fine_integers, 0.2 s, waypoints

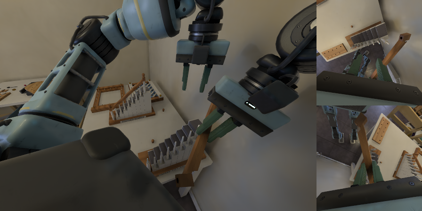R 352 86 403, -29 32 -90, -20 90 39, 17. L 442 182 455, 0 -3 -100, 45 -89 3, 40. Base. Head 44 38. Camera 161 59 608, 57 55 -62, 69 -72 0
35235,8602,40280,3670,-28128,-5317,1733,44161,18201,45531,30249,7271,-164,3963,0,0,0,7662,6637

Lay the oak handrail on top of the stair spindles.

35620,10631,42322,-82,-27206,-5768,0,44592,21157,47006,28784,6255,-986,3963,-3,3,1,7659,6637
